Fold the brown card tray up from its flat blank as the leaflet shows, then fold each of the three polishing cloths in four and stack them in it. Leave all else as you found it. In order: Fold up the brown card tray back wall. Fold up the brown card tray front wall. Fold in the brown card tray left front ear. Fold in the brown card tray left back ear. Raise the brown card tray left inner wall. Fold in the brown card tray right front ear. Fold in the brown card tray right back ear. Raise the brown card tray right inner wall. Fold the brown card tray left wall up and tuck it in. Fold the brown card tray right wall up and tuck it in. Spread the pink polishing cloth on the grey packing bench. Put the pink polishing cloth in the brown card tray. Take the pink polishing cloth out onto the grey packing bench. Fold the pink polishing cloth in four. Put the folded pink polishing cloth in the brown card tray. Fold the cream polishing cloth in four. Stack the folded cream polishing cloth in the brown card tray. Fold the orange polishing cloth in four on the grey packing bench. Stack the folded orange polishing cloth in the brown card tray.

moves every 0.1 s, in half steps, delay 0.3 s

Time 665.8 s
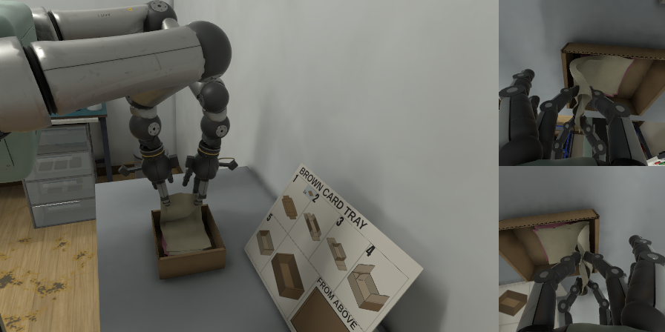C527 R453637455516598514470491595000t500491646i523577645m500507649r477587641e484526398 L473639462479598502530508405000t500510646i523422645m500493648r477423645e442524497

R510514472508500502500 L507512473510500503500
R507516473507500504500 L507514473510500503500
R507520475509500505500 L507518475510500503500
R507522475510500503500 L507520475510500503500
R507522473510500503500 L507520475508500502500
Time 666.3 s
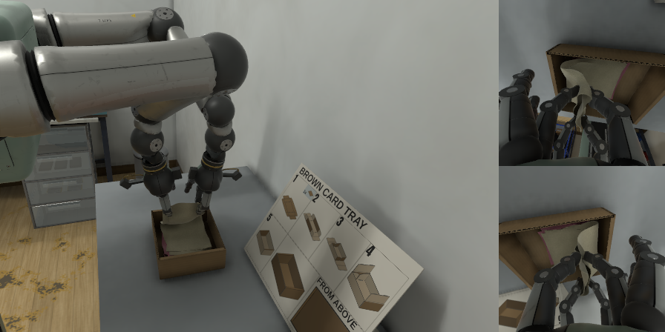C527 R455641448513597522470482594000t500491646i523577645m500507649r477587641e491530389 L476643455476597510529517406000t500510646i523422645m500493648r477423645e448528485

R507522473510500503500e521516460 L507520475508500502500
R507520475510500503500 L506518477510500501500
R503522480508500502500 L503520480508500500500
R503522482506500502500 L504520485506500502500
R504522487506500502500 L504522487506500502500
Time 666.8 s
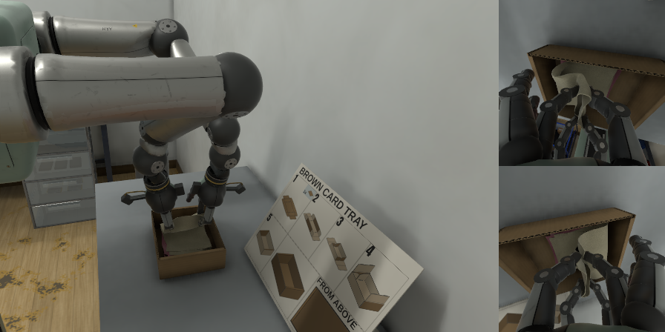C527 R458647441510595531471473592000t500491646i523577645m500507649r477587641e496535378 L478648449474595518529526408000t500510646i523422645m500493648r477423645e453534471

R504522487505500504500e515534454 L504520487506502502500
R504522487506500502500e514542450 L504520487506502502500
R502520484506500502500e511536453 L502518486506500502500
R501512490e507522469 L501510490
R499502498502500501500e502510484
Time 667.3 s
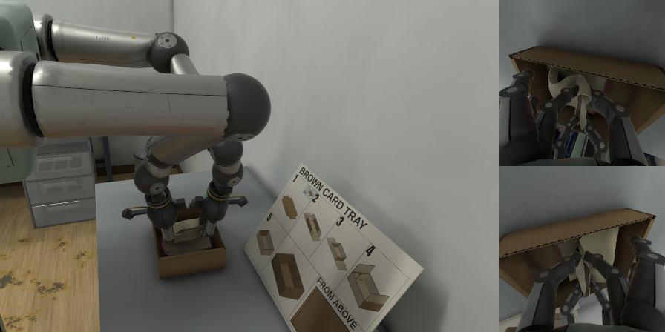C527 R459654437508593536472468590000t500491646i523577645m500507649r477587641e499543368 L480654445472593524528531409000t500510646i523422645m500493648r477423645e454540461

Re499502498
hold
hold
hold
hold
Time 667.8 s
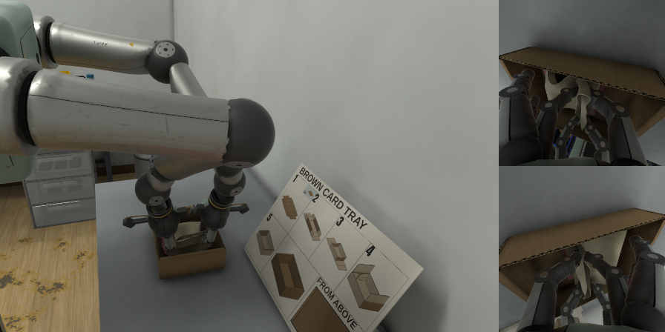C527 R460656435508592538472465590000t500491646i523577645m500507649r477587641e500546364 L480656443471592526528534410000t500510646i523422645m500493648r477423645e454542458

hold
R498498501 L495498503
R497498503 L495498505
hold
hold
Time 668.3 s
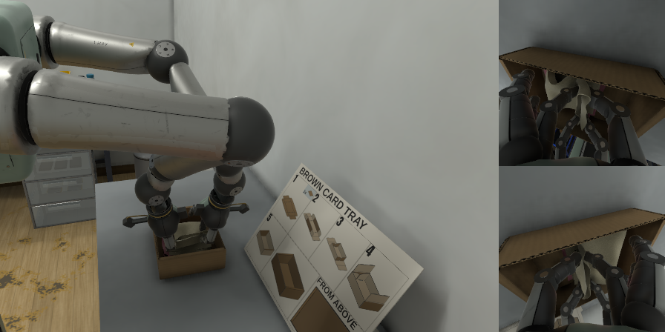C527 R460656435508592538472465590000t500491646i523577645m500507649r477587641e500546364 L480656443472592526528534410000t500510646i523422645m500493648r477423645e454542458

hold
R499504498497498497500 L498502499499500498500
R499506498493498496500m500479490r500501499 L498506499497498497500m500520490
R498504499493500496500t500506496i500507497m500488493r500504497 L498504499495498496500t500493496i500494497m500512493r500493497
R499500502494500498500t500493499i500517491m500504497r500508494 L498500499494500498500t500506498i500484491m500495497r500486492
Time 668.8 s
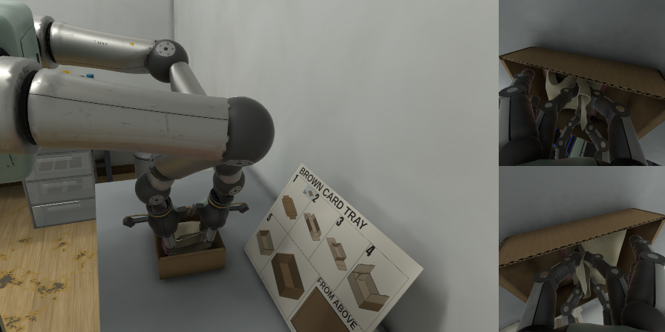C527 R460656435508592537471466590000t500491646i523577645m500507649r477587641e500546365 L480657443472593525528533410000t500510646i523422645m500493648r477423645e454542459

R498498501496500499500t500485499i500519489m500515498r500510493 Lt500514499i500481489m500484498r500481489
R498498499496500499500t500483500i500516490m500517499r500511492 L498498499496500499500t500516499i500483489m500482499
R498498499496500499500t500486500i500511492m500515500r500509492 Lt500513500i500488491r500489492
R498498499497500497500t500493500i500507494m500507500 L498498499496500499500t500507500m500493500r500492493
R498500501497500497500r500503497 Lm500498500r500494495
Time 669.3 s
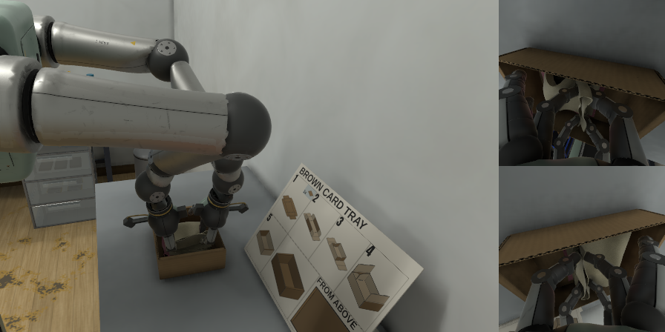C527 R460657435510594533470471591012t500484645i523594637m500514647r477595636e499545369 L480657443473594522529530409013t500516645i523406637m500486646r477408637e454542462

R498498501496500499500t500499500r500504496 L498498501497500497500t500502500i500498498m500499500
R499492498490500497500t500499500m500501500r500504496 L496492499491500495500t500501500
R499484496487500496500 L499484496487500496500
R499480498485500494500 L499478496485500496500i500498498
R499478498485500494500t500499500m500501500 L499476496485500496500t500501500m500499500
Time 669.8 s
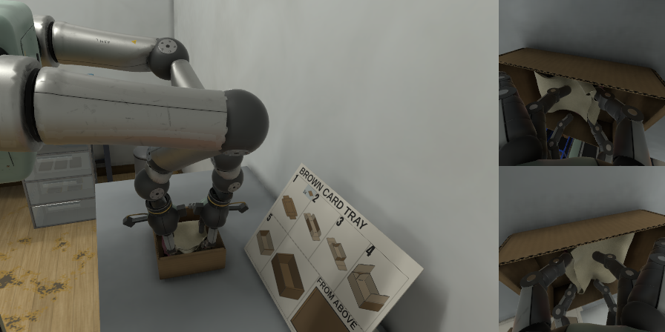C527 R460657435511595529470475592032t500474645i523602629m500524647r477599632e498544372 L480657443475595519530526408033t500526645i523398630m500475646r477397629e453540467

R499470498487500494500t500499500m500501500r500504496 L499468496487500496500
R498460499490502497500 L497458497490500497500
R498456499492502498500t500499500e492460521 L496454499493500496500
R498454501492500498500r500504496e491456518 L496454499492500498500
R498454501490500497500e492466514 L498452499492500498500
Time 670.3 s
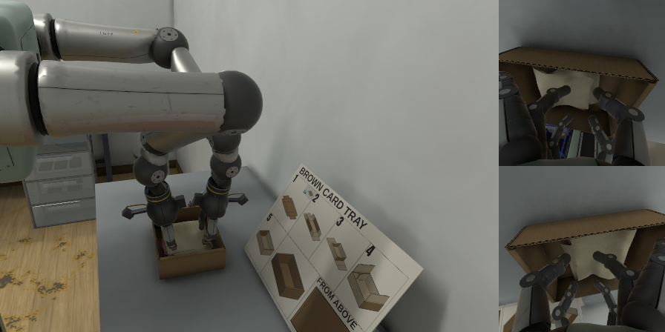C527 R460650434515597517469488594034t500473645i523603629m500525647r477598633e495538380 L481651441478597506530513405035t500527645i523399631m500475646r477397629e451534477

R498456501492500498500e493470510 L498456499494500498500
R496474499 L498474499496500499500
R498490499499500498500r500504496 L498490499
Rr500506494
hold
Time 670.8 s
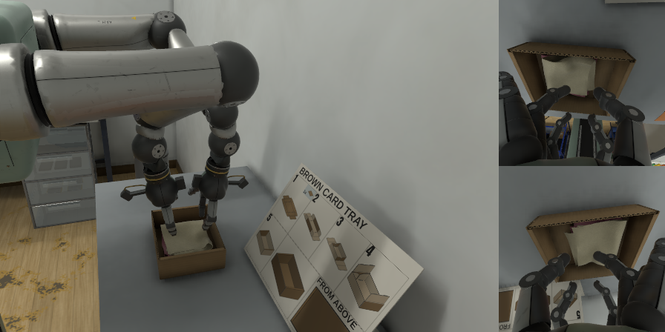C527 R460639434517598511470495595035t500472645i523603629m500526647r477598633e493529384 L481639441481598500530506405035t500527645i523399631m500474646r477397629e449527484

hold
Rr500504496
hold
hold
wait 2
Rr500504496 L499498498
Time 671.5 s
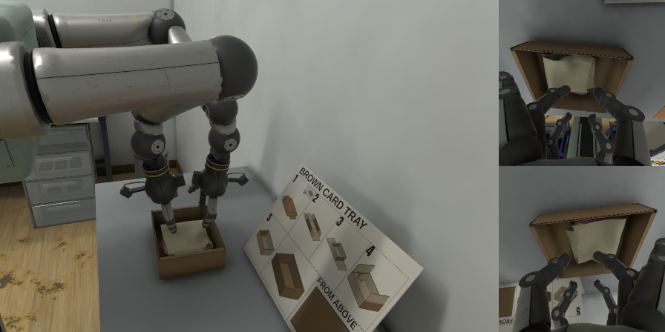C527 R460639434517598511470495595035t500472645i523603629m500526647r477598633e493529385 L481639441481598500530506405035t500527645i523399631m500474646r477397629e448527484

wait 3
R498498499r500504496 B500497500
B499486500
B498471500
B497458501
Rr500504496 B496448500
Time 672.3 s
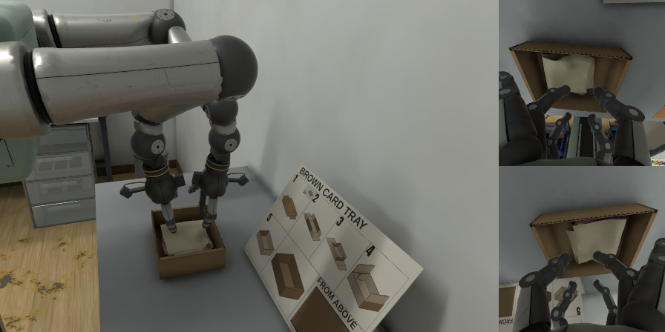C527 R461639433518598510470496595035t500472645i523603629m500526647r477598633e493529383 L481639440481598499530505405035t500527645i523399631m500474646r477397629e449527482

B495441500
L499500498 B495441500
B496446501
Rr500504496 B497454501
B497464500
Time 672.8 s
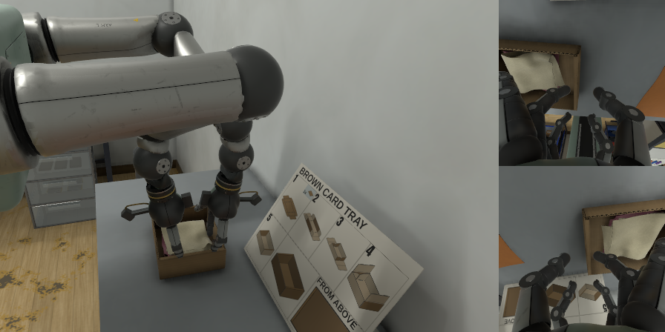C527 R470639405517598511470495595035t500472645i523603629m500526647r477598633e503529356 L491639412481598500530506405035t500527645i523399631m500474646r477397629e459527455

B498479500
hold
Rr500504496
hold
hold
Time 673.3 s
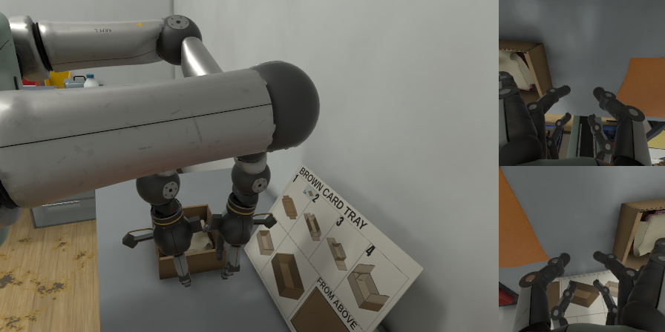C527 R476639390517598511469495595035t500472645i523603629m500526647r477597634e508529342 L496639397480598500530506405035t500527645i523399631m500474646r477397629e464527441

hold
hold
Rr500504497
hold
hold
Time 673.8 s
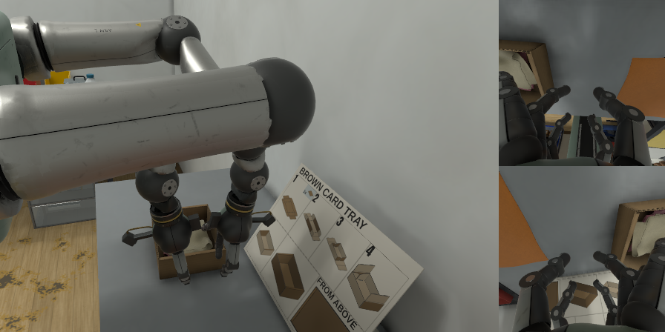C527 R475639391517598511469495595035t500472645i523603629m500526647r477597634e508529342 L496639398481598500531506405035t500527645i523399631m500474646r477397629e464527441

R499498481499486502500r500504496 L498498493501486498500
R501496459498472501500 L497496487501472496500
R502496449498468501500r500504497 L498496483501468496500
R501496452497468503500 L498496483499468496500
R503496453497468503500 L497496482499468496500
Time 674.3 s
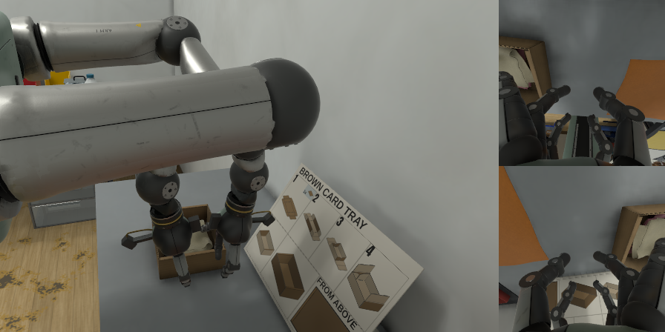C527 R476638386515598512457496590035t500472645i523603629m500526647r477599632e510528338 L496638397482598498543506410035t500527645i523399631m500474646r477397629e463528442

R502496455497468503500r500501499 L498494485499468496500
R500496454497468503500e515490446 L498496485501468498500
R501496451497468503500e511488447 L497496482501468498500
R508498440495466503500 L492500475501466496500
R515502430496464501500 L489502466503464497500
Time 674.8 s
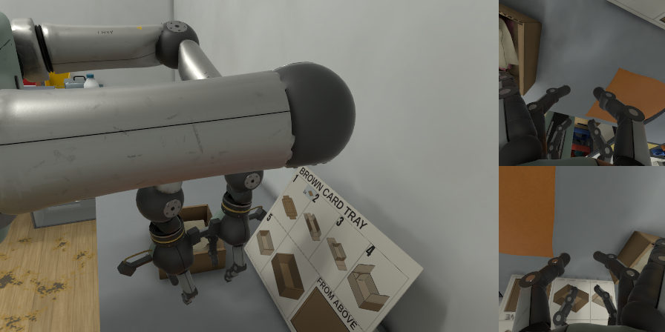C527 R476638373508599513432496573035t500472645i523603629m500526647r477602629e515526324 L496638392487599493568504427035t500527645i523399631m500474646r477397629e462531445

R518502426496462501500 L488502461505464497500
R519504424495462503500e507522394 L486502459505464497500
R518504426495464503500e501540378 L486502461503464497500
R518504426496464501500e491536381 L486504461503462497500
R518504426496462501500e482530391 L484506460504462499500
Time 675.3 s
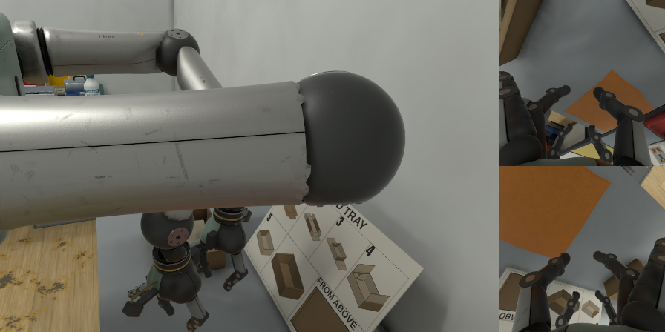C527 R480638356503599511413497549035t500472645i523603629m500526647r477602629e517526301 L494638384492599493587504451035t500527645i523399631m500474646r477397629e463535444

R520502429494462500500e476524400 L486502461503464497500
R518504426494462500500e470518405 L486502461503464497500e509514474
R519504431496464501500e465520407 L485504465504464499500
R525510440496466499500 L487510463504466499500
R526522451496468499500 L482524466502470499500
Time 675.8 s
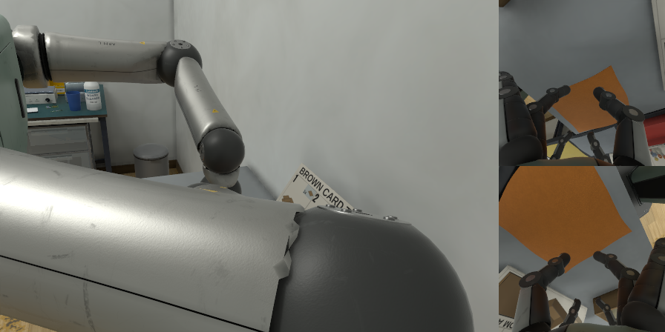C527 R486640336498600507401497516035t500472645i523603629m500526647r477602629e511534271 L491640373496600494599503484035t500527645i523399631m500474646r477397629e465540438

R528524458496470499500 L484524469502472499500
R530524460497472497500e481514464 L482524468502472501500
R530524459497472497500e479522465 L482524468504470501500e504530464
R530522459496470499500e478518469 L482524466504470499500e505520460
R529524456496470499500 L482522466502472499500e502522461
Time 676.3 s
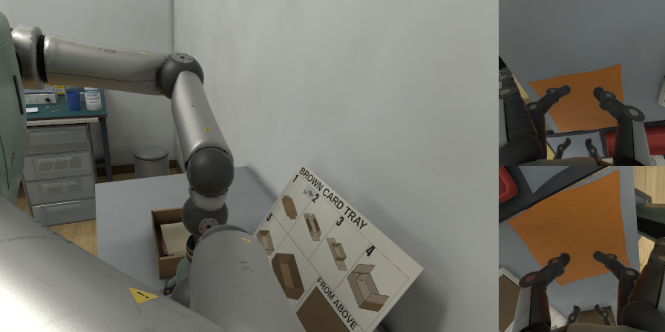C527 R493645321497600503401498487035t500472645i523603629m500526647r477602629e504537256 L487645364498600496599503513035t500527645i523399631m500474646r477397629e467546430

R525526461496474499500 L481524470502474501500e501530467
R516512480497484497500 L490512483502484501500
R504502493 L495504495
hold
R496498501500500500500
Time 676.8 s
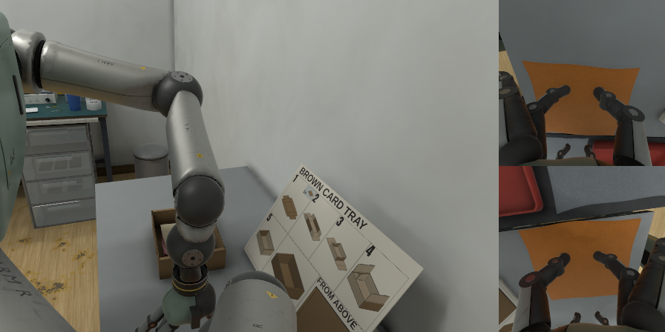C527 R501651311498600499407498464035t500472645i523603629m500526647r477602629e499540250 L483651355498600499593502536035t500527645i523399631m500474646r477397629e467552421

hold
R498498501
hold
hold
R499514498 L501516498500498500500
R500532494 L504534495
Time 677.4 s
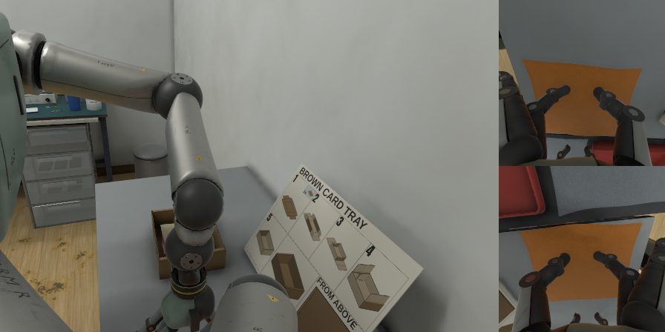C527 R501651311498600499407498464035t500472645i523603629m500526647r477602629e499540249 L483651355498600499593502536035t500527645i523399631m500474646r477397629e467552421

R499540489 L505544491
R501536490e493530496 L507540491
R499530496e496526499 L503532497
R496522499 L498522499
R499510502 L496512501
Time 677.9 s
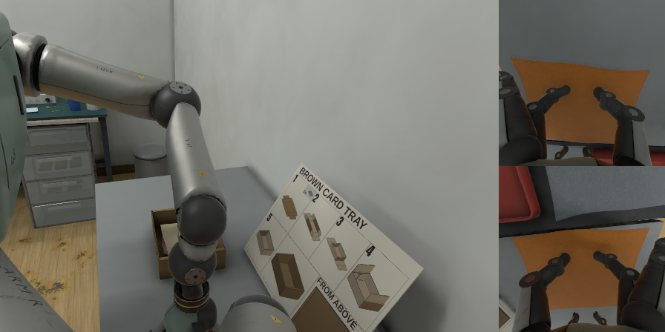C527 R501659309498600499407497464035t500472645i523603629m500526647r477602629e499544250 L485660354497600499593503536035t500527645i523399631m500474646r477397629e467557417

hold
R498498501
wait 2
R498502499 L498500501
R498504501 L498504501
R498504501 L498506501
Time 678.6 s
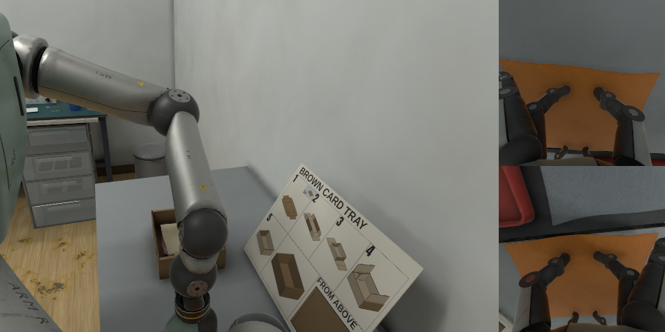C527 R501663309498600499407498464035t500472645i523603629m500526647r477602629e499546250 L485663354498600499593502536035t500527645i523399631m500474646r477397629e466559417

R498504501 L498504499
R498504499 L498504499
R498504499 L498504501
L498506501
R496504499 Lt500501500
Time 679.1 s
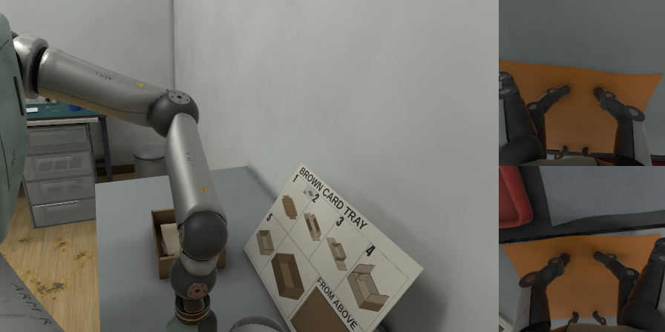C527 R501664309498600499407498464035t500472645i523603629m500526647r477602629e499547250 L485664354498600499593502536035t500527645i523399631m500474646r477397629e466560416

hold
Rt500501500m500498500 Lt500500501i500498498m500501500
Rt500505500m500495500 Lt500497501m500505500
R496504499
Rm500495500 L496504501t500496500
R496504499t500504500m500495500 Lt500496500m500505500
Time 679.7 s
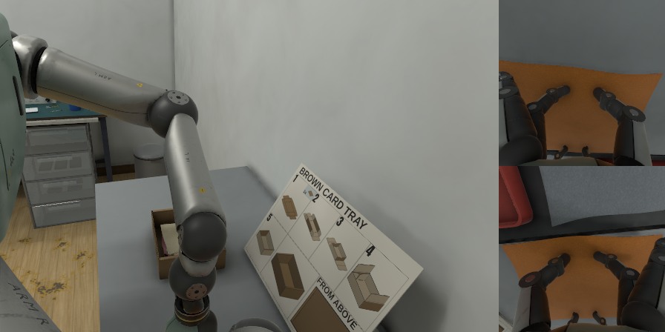C527 R501664309499600499407499464033t500473645i523603629m500524647r477602629e499547250 L485665354499600500593501536033t500526644i523399631m500475646r477397629e466560416

Rt500504501m500495500 Lt500496500
Rm500495500 Lt500496500m500504500
Rt500504501m500495500 Lm500505500
Rt500505500m500495500 Lt500496500
Rt500505500m500495500 Lt500497501m500504500
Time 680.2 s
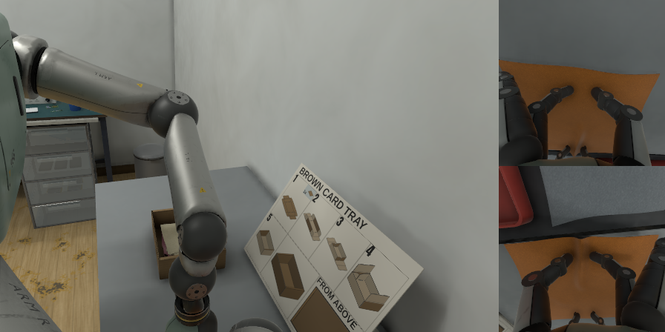C527 R501664309499600499407499464022t500478645i523603629m500518647r477602629e499547250 L485665354499600500593501536023t500522644i523400631m500481646r477397629e466560416

R494504498t500505500m500495500 Lt500497501m500504500
Rt500504500m500495500 Lt500497501m500504500
Rt500504501m500495500 Lt500496500m500504500
Rt500504501m500495500 Lt500496500m500505500
Rt500504501m500495500 Lt500496500m500505500
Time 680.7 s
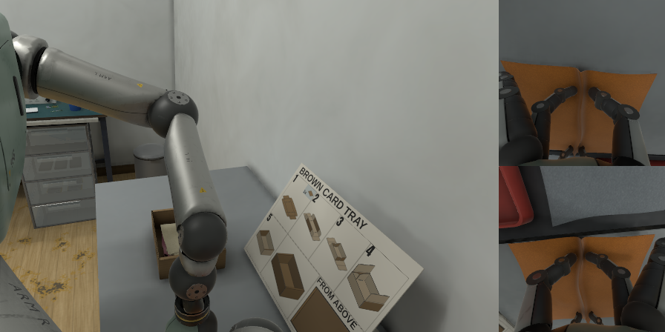C527 R501664309499600499407499464009t500484645i523603629m500511647r477602629e499547250 L485665354498600499593502536014t500518644i523400631m500487646r477397629e466560416

Rt500504500m500495500 Lm500505500
Rm500494500 Lt500497501m500505500
Rt500501500m500495499 L498506501t500497501m500504500
Rt500505498i500499501m500492496r500499501 Lt500497501m500504500
Rt500509497i500496504m500488494r500495504 Lt500502501m500505500
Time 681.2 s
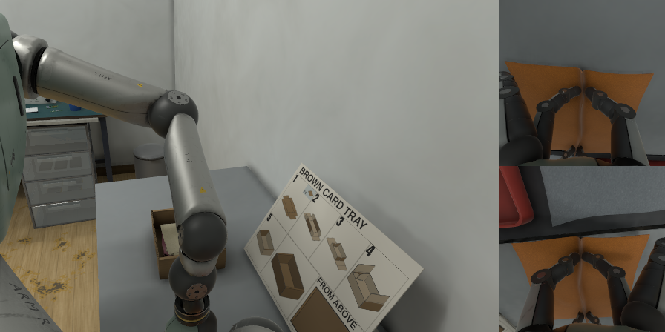C527 R501664309498600499407498464000t500488645i523603629m500506648r477602629e499547250 L485665354498600499593502536001t500513644i523400631m500494646r477397629e466560416

Rt500510496i500494505m500486493r500494505 L496504501t500501500m500501499
R496504499i500493506r500494505 Lt500496499i500498498m500507497r500501501
Ri500494505r500494505 Lt500492497i500501501m500511494r500504503
Ri500494505r500494505 Lt500491497i500505504m500513494r500507506
Ri500493505r500493505 Li500507506
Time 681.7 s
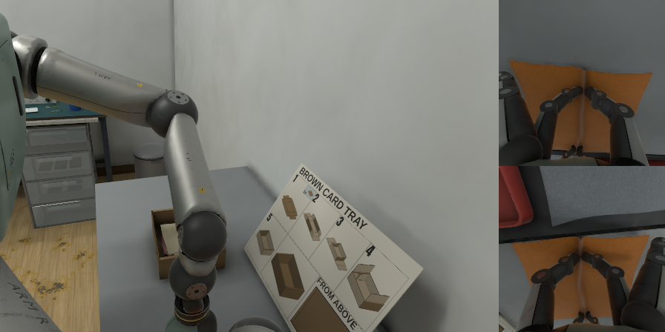C527 R501664309498600499407498464000t500488645i523597634m500506647r477597634e499547250 L485664354498600499593502536000t500512645i523400632m500495647r477397629e466560416

Rr500494504 Li500508506r500506505
Rr500497502 L498506501i500507505r500506505
Ri500497502r500496502 Li500505504r500507505
Ri500497502r500496502 Li500505503
L496504501i500503502
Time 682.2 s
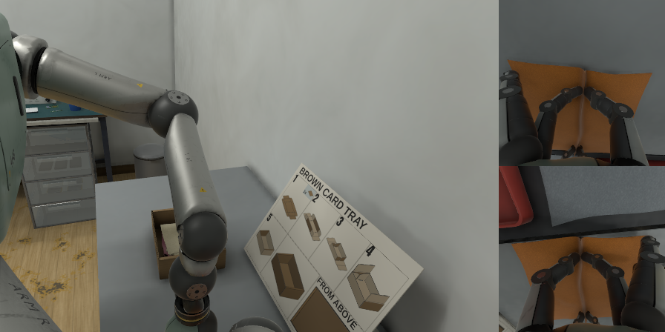C527 R501664309498600499407498464000t500488645i523590639m500506647r477589640e499547250 L485665354498600499593502536000t500512645i523408638m500495647r477405636e466560416

Rr500496502 Li500501500
Rr500496502 Lr500498499
Rr500496502
Rr500496502
L498506501
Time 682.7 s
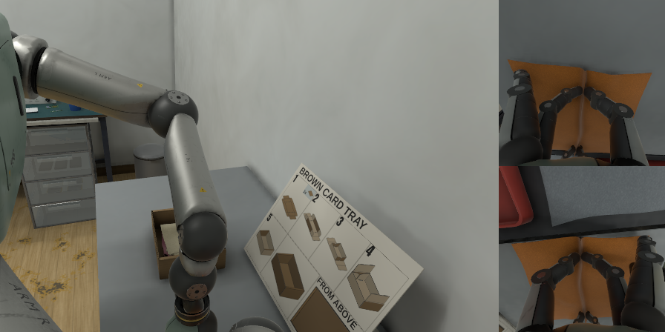C527 R501664309498600499407498464000t500488645i523587641m500506647r477583643e499547250 L485664354498600499593502536000t500512645i523416643m500495647r477414642e466560416

Rr500497501
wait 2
R496500499r500499500 L498500501
R496492499 L498492501
R498480501 L498480501
R498468501 L495468503
R498456501 L495458503
